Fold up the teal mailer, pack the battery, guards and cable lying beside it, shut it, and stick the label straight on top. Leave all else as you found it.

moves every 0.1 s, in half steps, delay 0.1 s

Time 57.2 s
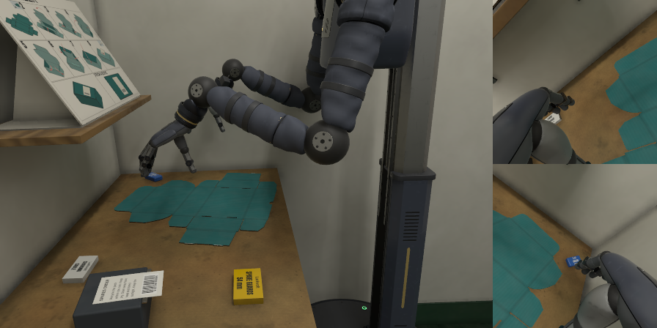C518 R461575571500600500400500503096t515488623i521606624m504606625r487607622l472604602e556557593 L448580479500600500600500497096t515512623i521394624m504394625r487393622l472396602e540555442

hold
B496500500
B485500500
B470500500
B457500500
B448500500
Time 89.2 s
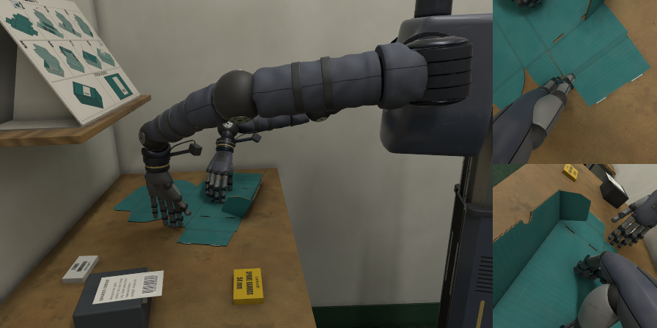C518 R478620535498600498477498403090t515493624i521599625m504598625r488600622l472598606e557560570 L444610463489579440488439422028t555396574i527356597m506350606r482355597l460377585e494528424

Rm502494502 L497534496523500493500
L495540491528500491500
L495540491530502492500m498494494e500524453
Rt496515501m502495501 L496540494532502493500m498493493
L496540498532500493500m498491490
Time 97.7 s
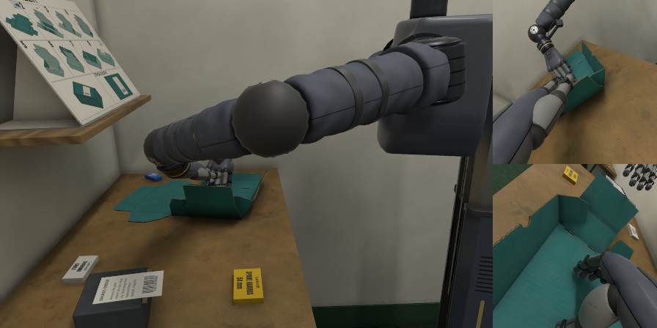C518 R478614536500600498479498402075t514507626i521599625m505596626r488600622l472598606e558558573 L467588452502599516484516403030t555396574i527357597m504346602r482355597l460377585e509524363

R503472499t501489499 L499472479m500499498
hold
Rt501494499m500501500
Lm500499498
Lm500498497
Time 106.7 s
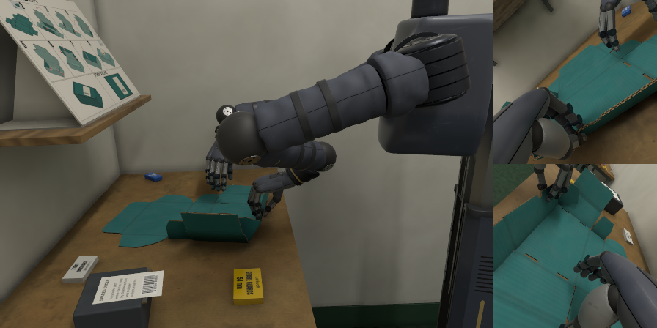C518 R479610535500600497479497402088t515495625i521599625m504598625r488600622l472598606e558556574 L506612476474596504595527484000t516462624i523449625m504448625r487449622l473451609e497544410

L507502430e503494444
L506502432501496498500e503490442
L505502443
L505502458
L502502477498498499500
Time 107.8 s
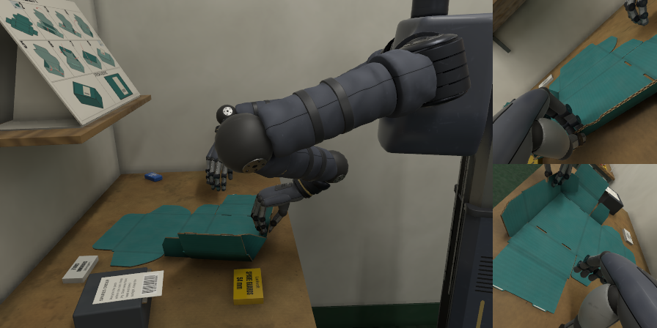C518 R479610535500600497479497402088t516495625i521599625m504598625r488600622l472598606e558556574 L508612459474596503595526486000t515462624i519449625m504448625r488449622l473451609e498542396

Rt557561480i504534482m500536491r498520494l497506497
Rt540580460i504533478m500545480r497530488l492517488
Rt497579453i503523483m500534480r496535479l490522481
Rt485548469m500515489r497524483l492516486
Rt481522487i501506494m500506494
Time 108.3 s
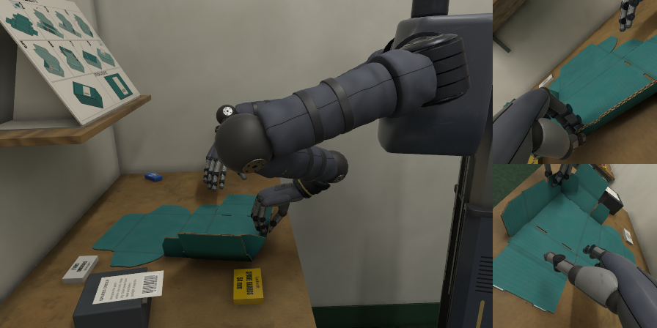C518 R479610535500600498479497402038t571591581i526640602m504649606r484637605l464616593e558556574 L507612459474596503595526486000t516462624i522449625m505448625r487449622l473451609e498542396

Rt490507497i501505494m500504496r499505495l498503496
Ri501504495l499502497
Rt496502500l499502497e502516492
Rt498501500e504530482
Rt501500500e505536476
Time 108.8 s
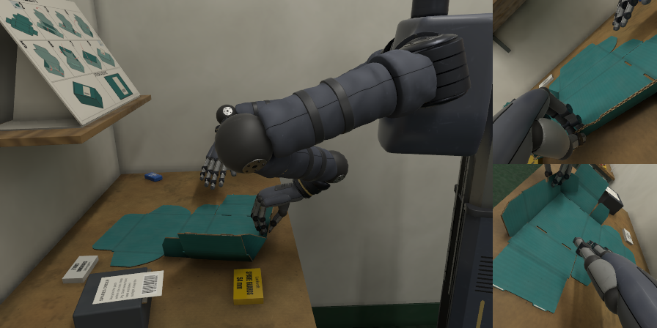C518 R479610535499600497479497402031t556604575i527645596m504654602r482645597l460623586e558559572 L507612459474596503595526486000t516462624i522449625m505448625r487449622l473451609e498542396

Ri500499500e502534472
R500500500e501534470
Rt499500500i500499501e499532469
Re498530466
Re497528465
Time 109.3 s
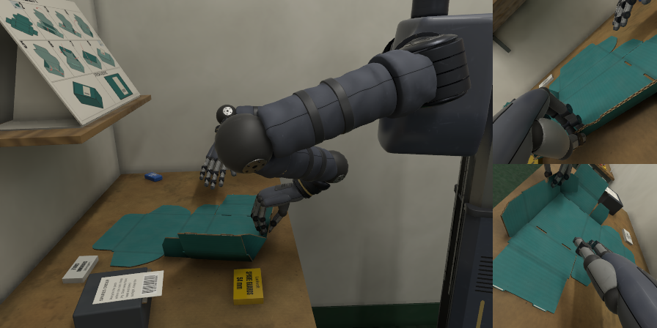C518 R479610535500600497479497402030t556604574i527644596m504654602r482645597l460623585e558569563 L507612459474596503595526486000t516462624i522449625m505448625r487449622l473451609e498542396

hold
Re499508488
hold
hold
hold
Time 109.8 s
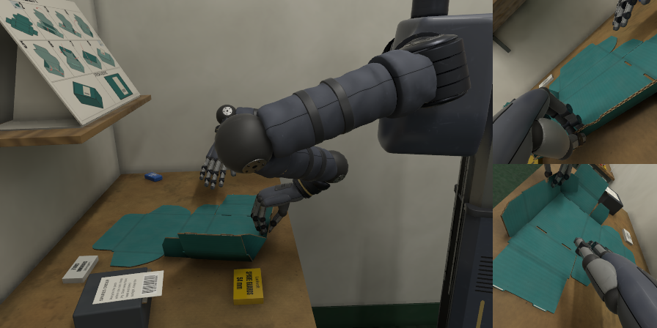C518 R479610535500600497479497402030t556604574i527644597m504654602r482645597l460623585e558571560 L507612459474596503595526486000t516462624i522449625m505448625r487449622l473451609e498542396

R530500507504502500500 Lt502481492i498509496m500503498r501505498
R558498517508504497500 Lt500495499i499502500m500501500r500501499
R570498520508506497500 Lt500501500i500499500m500499500r500499500l500499500
R568498519508506497500 Lt500502500i501498500m500497500r500498500l500497500
R567500518510506498500 Lt500503500i501496500m500496500r500496500l500496500
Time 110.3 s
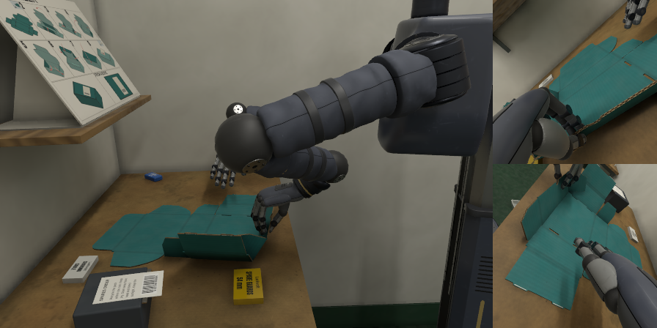C518 R491610539501600503475503403030t556604574i527644597m504654602r482645597l460623585e571576567 L508612459474597503596526486002t515464625i522448626m504447625r487448622l473450609e498542396

R567498518511506496500 L500494500t500504499i501493500m500493500r500493500l500493500
R567498517509504495500 L509462500t500511499i500485500m500488500r500485500l499485500e495482502
R567498517508504497500 L516434499500504500500t500508500i499488500l500488500e492466498
R567500517508506497500 L506440501498516499500t500506500m500493500e492452480
R569500513508506497500 L491460500495528497500t500501500l500494500e494436462
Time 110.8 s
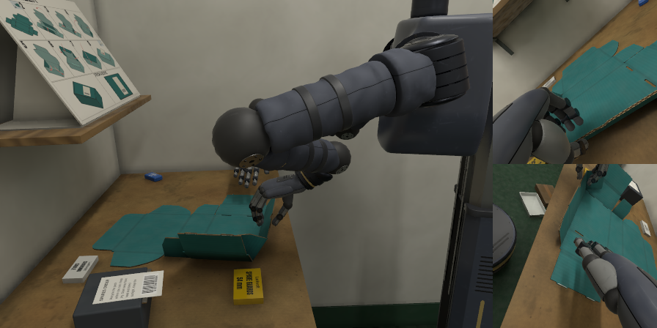C518 R510609544503599512471512405030t556604574i527644597m504654602r482645597l460623585e589577574 L510603459475597504595526484025t515474624i522433625m504434625r487433622l472435609e497535394

R566500505508508497500 L482478500495536496500e506440445
R564502495506508496500 L480486504495538496500r501500500e517464426
R561506487506510496500 L480492504495536496500e527486420
R560506480506510496500 L479492503495536496500e530484428
R560506477506510496500 L479492503497536496500e530480432
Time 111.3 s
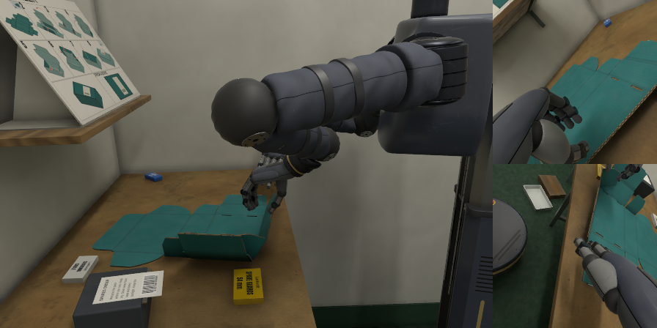C518 R528610544507598518464520409030t556604574i527644597m504654602r482645597l460623585e605577578 L505598460480598507585520452027t515474624i522432626m504433625r488432622l472431609e501526376

R558508477504510497500 L478492505497536496500e527476444
R556508476504510497500 L478492505495536496500e522470459
R555508473504510497500 L478492505495536497500e519474465
R549508468504508497500 L479492503495538497500e516478470
R540508462504508497500 L479494503495538496500
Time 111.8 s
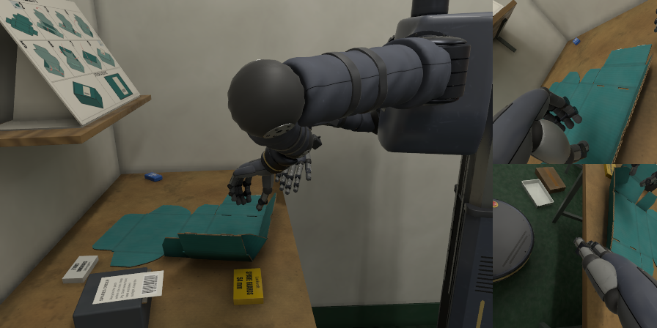C518 R544612537511597522456524414030t556604574i527644597m504654602r482645597l460623585e618576578 L499596461486599508564515425027t515474624i522432626m504433625r488432622l472431609e507519365

R521506457 L478492505495536496500e506468492
R505506456 L480492506495536496500e504476497
R498504472 L480494506495536496500e499472502
R498500490 L480492506495536496500e492460516
R500500500500500500500 L482492505495534496500e488450530
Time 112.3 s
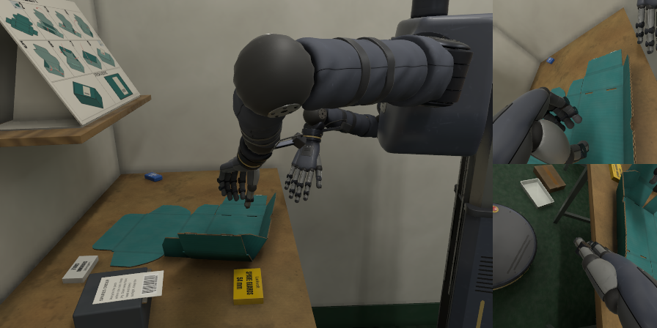C518 R547613527513597523453526415030t556604574i527644597m504654602r482645597l460623585e617580574 L493594463494600507532508406027t515474624i522432626m504433625r488432622l472431609e507510366

L484494506497532496500e484430548
L485494504497528496500e485422559
R500500500 L484494501496520498500e490448544
L486496502497514501500e497498507
L492496503498516499500e500536482
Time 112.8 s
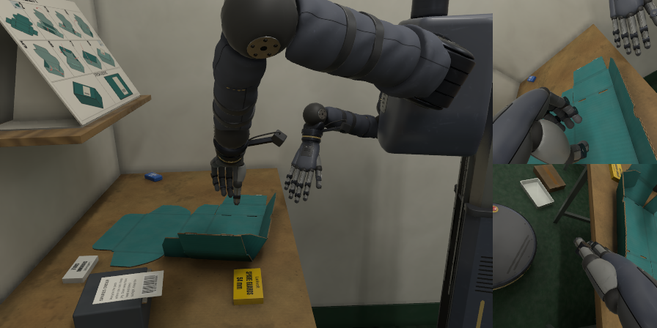C518 R547613528512597522453526415030t556604574i527644597m504654602r482645597l460623585e617580574 L489592464497600505511505401027t515474624i522432626m504433625r488432622l472431609e504497375

L494498499497518496500
L487496500497524496500
L482494505496530498500
L488496506496522498500
hold
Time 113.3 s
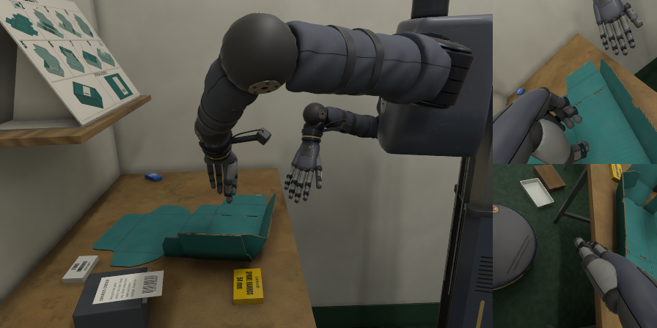C518 R547613527512597523453526415030t556604574i527644597m504654602r482645597l460623585e617580574 L486591464500600503490503401027t515474624i522432626m504433625r488432622l472431609e504509372

hold
hold
hold
hold
R499502502
hold
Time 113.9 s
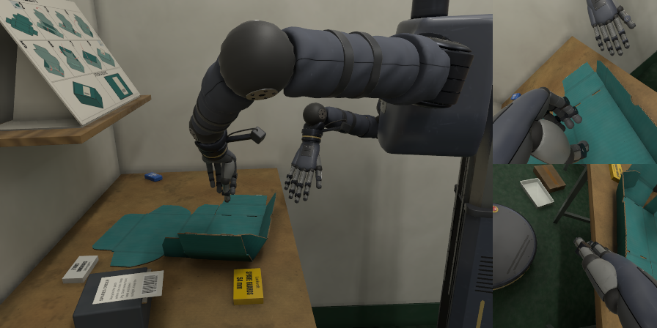C518 R547614527512597523453526415030t556604574i527644597m504654602r482645597l460623585e617580574 L486591464500600502488502401027t515474624i522432626m504433625r488432622l472431609e503509372

hold
hold
Li500499500
Lt499507502i500490502m500495501r500504498
Lt499521502i501480502m500482502r501518487l503511496
Lt500530500i502469499m501470501r502527468l506525483
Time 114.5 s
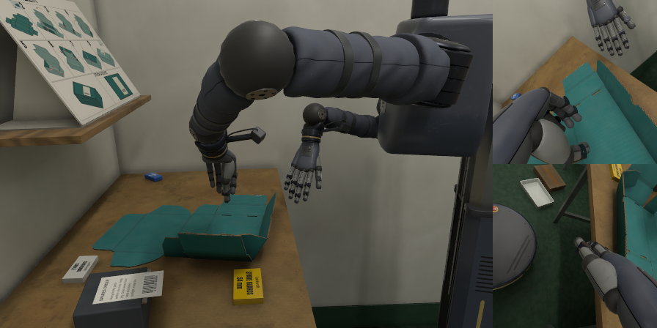C518 R547614528513597523453526415030t556604574i527644597m504654602r482645597l460623585e617580574 L486591464500600502488502401044t515482626i522422628m504426626r488439618l473433608e504509372

Lt501529497i502473497m502472500r502521457l507530461
Lt501519497i501483497m502479498r501509463l504517461
Lr500501478l500504471
Lm500495499r500500491l500500490
Lr500499496l500500498
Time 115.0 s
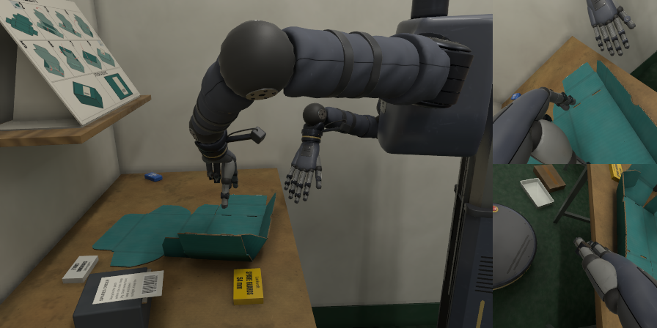C518 R547614528513597523453526415030t556604574i527644597m504654602r482645597l460623585e617580574 L486591464500600502488502401096t515512623i524395624m506394625r490460568l479461562e504509372

R496504494 L501514512t500496501i500505501m500505500l500500497
R491512482 L505548536m500505500r500500499l500499497
R488514479 L506576543t500495501i500505500m500505500e471532557
R493508488 L504586529t500495501i500501500m500501500e478542541
Re500502496 L501586512t500487502i500505501m500505500r500500498l500500498e487552527
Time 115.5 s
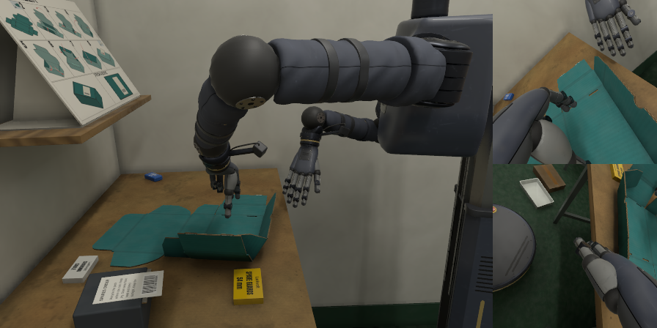C518 R545616524513597523453526415030t556604574i527644597m504654602r482645597l460623585e615582571 L486605472501600502488502401091t516506624i523401625m506399625r490460566l479461560e499516382

L502584501502500501500t500497501i500502501m500502500r500500499l501500500e494554517
L504574497t500492501i500506501m500505500r500500498l501500499e497554516
L498548499t499505499i500498499m500499500r500500501l500500501e499538511
L500532500e500526509
L502530496t499505499l500500501e501518503
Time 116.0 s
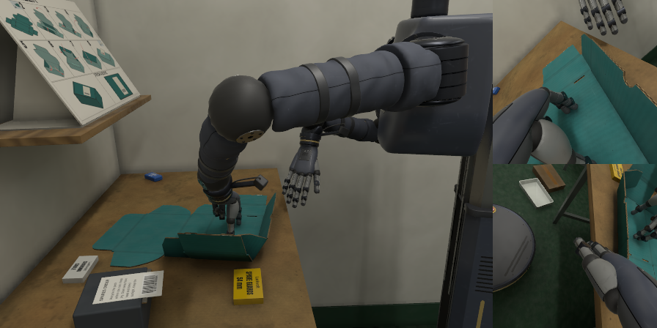C518 R546616524512597523453526415030t556604574i527644597m504654602r482645597l460623585e615582571 L487620473500600502489502401085t516502625i523403626m506402625r490460566l478461559e497526386

L501534494t498504499
L499532488
Lt498502499
hold
Lt497502499
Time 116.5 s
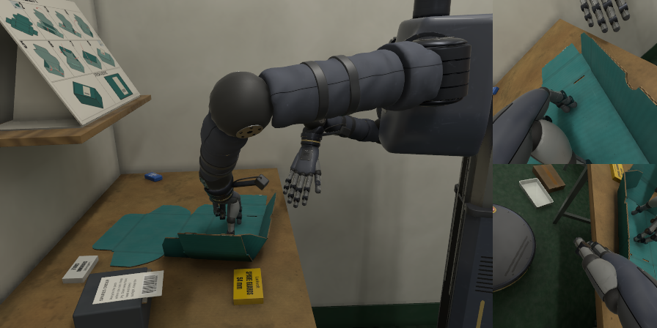C518 R546616524512597522453526415030t556604574i527644597m504654602r482645597l460623585e615583571 L487620473499600501489501401088t517505624i523401625m507402625r490460566l479461560e497526388

hold
Lt496502499
R492500498 Lm499499501
R490500498
Lt495502500m499500502
hold
Lm498500502
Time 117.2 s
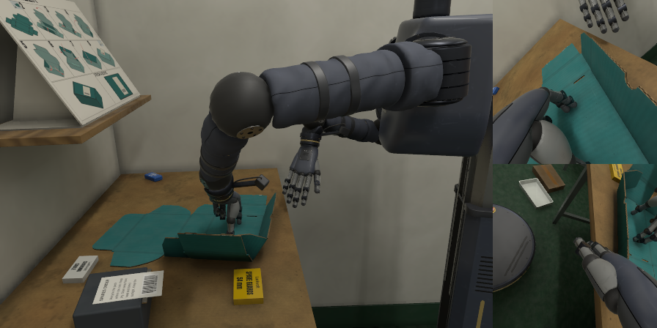C518 R546616524512597523453526415030t556604574i527644597m504654602r482645597l460623585e614583571 L487620473499600502489502401088t516505624i523401625m507401625r490460566l479461560e497526387

hold
R489508499 Lt495502499
R482518496 Lm499499501
R471514500 Lt495502499
R458498509
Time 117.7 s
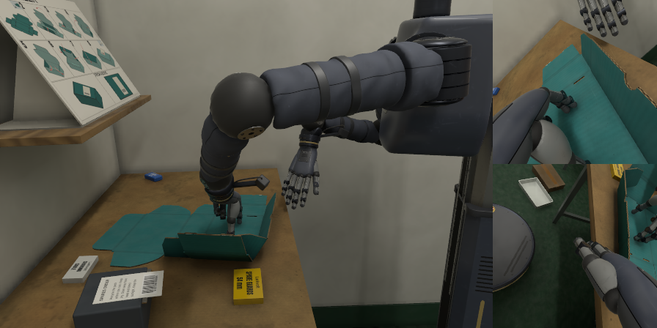C518 R544618524512597522453526415030t556604574i527644597m504654602r482645597l460623585e612584570 L487620473499600502489502401088t516505624i523401625m506402626r490460566l479461560e497526387

R452486517
R450482521 Lt494503499
R447480514500498500500
R442476506500494500500
R445476500503492499500 Lm499498500
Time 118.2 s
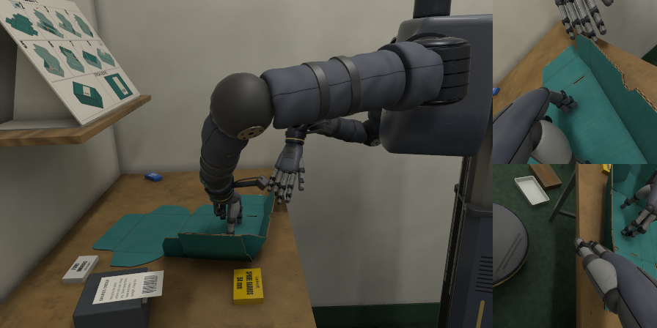C518 R532613528512597523455526415030t556604574i527644597m504654602r483645598l460623585e600583570 L487620473499600502489502401088t515505624i523401625m506402626r490460566l479461560e497526387

R452478499504492497500r499501499
R459480498506494496500
R460480496506494496500r499501498
R461484494505492498500r499499500
R460486492505490498500r498500499 Lm500498501
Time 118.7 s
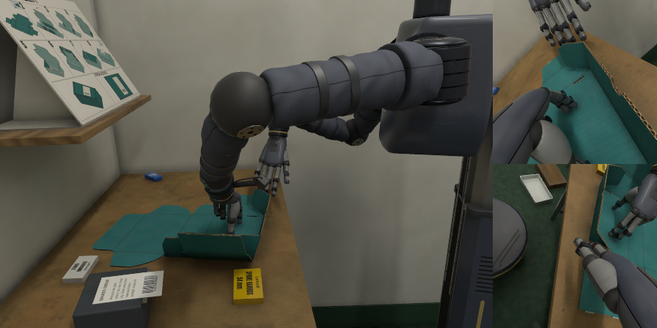C518 R521607528512595528462531413030t556604574i527644597m504654602r483644599l460623585e585581568 L487620473499600502489502401088t515505624i523401625m506402625r490460566l479461560e497526387

R461488488504490497500r498502497
R461488488504490497500r499502498e457480497 Lt494503499
R460492486505490498500r501501500e455474501
R456496481508490497500
R454500476510488498500m499502497r501499501 Lt493503499
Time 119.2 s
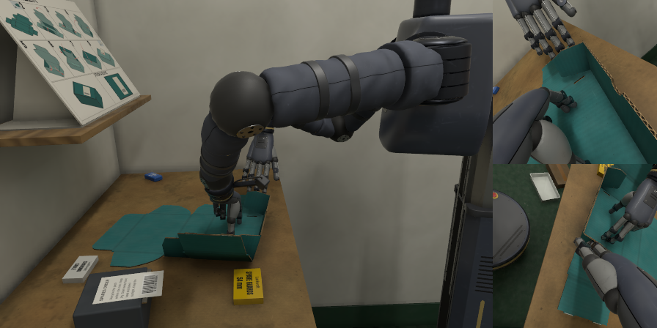C518 R512604525511593534471536411029t556604574i527644597m505652604r482646596l460623585e572577566 L487620473499600502489502401088t515505624i523401625m506402625r490460566l479461560e497526387

R452500475511488496500
R460504472508488497500m499503497
R475506464504488500500m500502499
R489508457504488500500m500499501
R498506453508490497500i500501498e475488488
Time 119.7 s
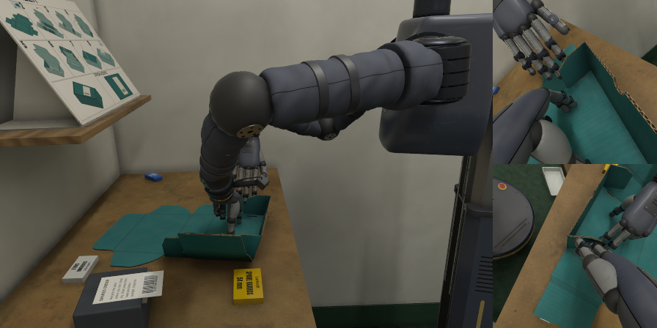C518 R503604518508590542482543411031t556604574i527643598m504655600r483645597l460623585e561575559 L487620473499600502489502401089t515505625i523401625m507401625r490460566l479461560e497526387

R496482467508492497500e465464508
R488442492i500502498m501499500e459436529
R472426522505502498500i500501500m501499500e458414542 Lt497500499
R453440553511506496500i500501500m500499500e460412537 Lt498500500m499499502
R437462572515506496500i500499501m500505494e467418527 Lt499499500
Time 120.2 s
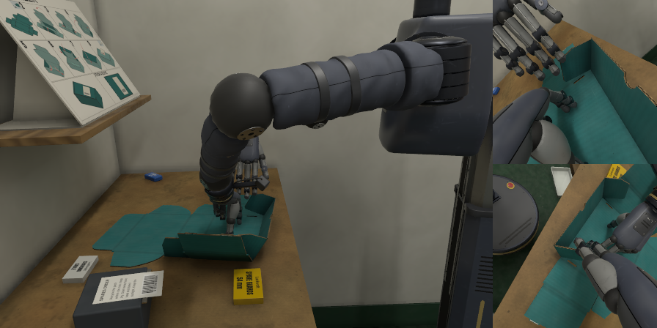C518 R500592516507587549486550414028t556604574i527645596m505648609r483645597l460623585e550557565 L487621473499600502489502401092t512507624i523401625m506401625r490460566l479461560e497526387

R430478582520506496500i500501499e472432513 Lt499498500
R429496584520508496500i500500499 Lt500498500
R434516577517506497500i500499500 Lt500497500
R443540564512504497500i500499501 Lt501497501
R452562546m500499500 Lt501496501
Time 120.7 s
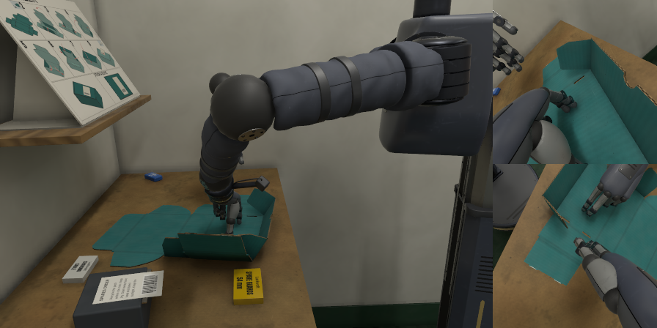C518 R484589538514577562483563424028t556604574i527643597m504650606r483645597l460623585e544546565 L487620473499600503489503401092t512507623i523401625m507401626r490460566l479461560e497526386

R459576534m500503496 Lm498499501
R465582532 Lt502495501
R472564522 Lm498500501
R484532510 Lt503495501
Lt503494502
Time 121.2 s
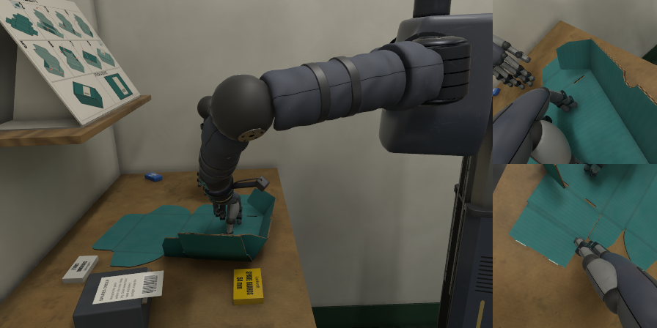C518 R475606546515577563483564425028t556604574i527644597m504650606r483645597l460623585e542550560 L487620473499600503488503401091t513507623i523401625m507401625r490460566l479461560e497526386

hold
Lt504493502
Lm498501501
R496506500 Lt504493502
Lt504492502
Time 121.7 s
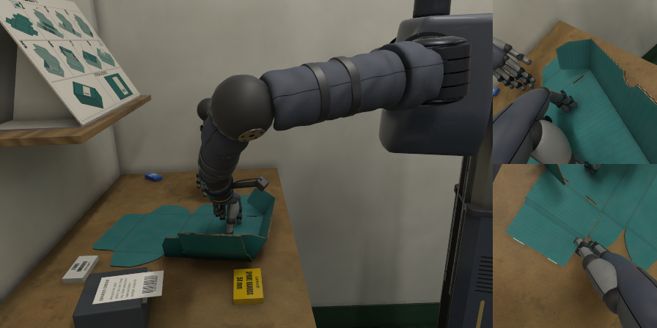C518 R475606546514577563483564425028t556604574i527644597m504650606r483645597l460623585e543550560 L486620473499600503488502401091t513507624i523401625m506401625r490460566l479461560e497526387

R496506500 Lt505492502
hold
Lt503494501i500502500m499502500
Lt502491502i500504501m500504500r500499498l500500498
R496506500 Lt502488502i500505501m500506500r500500497l501500497
R496518500 Lt502489502i500503501r500500497
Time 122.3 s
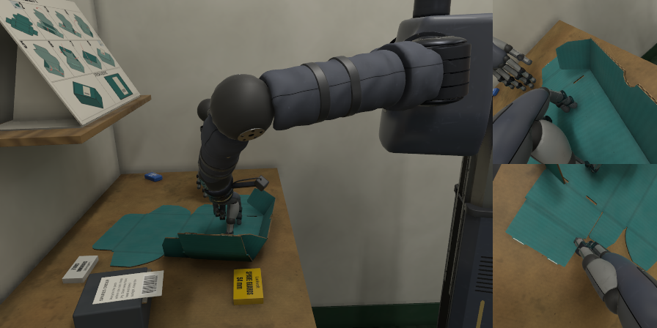C518 R475607547514577563483564425028t556604574i527644597m504650606r483645597l460623585e543550560 L486621473499600502488502401090t514507624i524404626m507401624r490460565l479461559e497526387

R494530499m500499500 Lt501491502m499505501r500500497l501499497
R493524492m500503496 Li500501500m499504501r500500497
R494516484m499504495 Lt501492501r500500497l500500498
R493518481499500497500m498506492 Lt502491501i500502500r500500497l500500498
R493522481494498499500m498508490 Lm500505501
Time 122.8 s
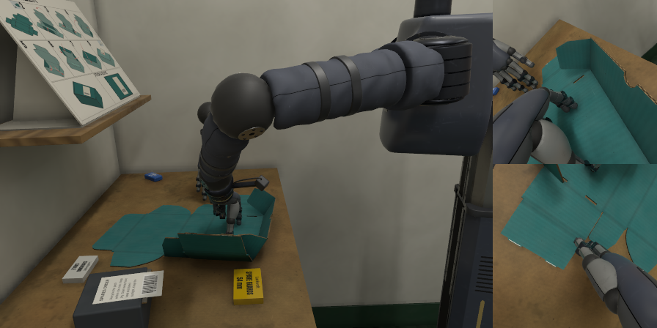C518 R475609545513578561482562424027t556604574i527644597m505647610r483645597l460623585e542551558 L486621473499600502488502401090t513507624i523404626m507401624r490460560l479460555e497526387

R498528495484500501500m499508489 Lt502492502m500504501r500499498l500499498
R500536509474500503500m499509488 Lt502493501i500500501m499503501l500499499
R500540513469500505500m499509487 Lt502494501r500499501l500500501
R502540510469500505500m500509487 Lt502495501i500499500m499502501r500500502l500500502
R500540504469500505500m500508487 Lt502496501r500500503l501501503
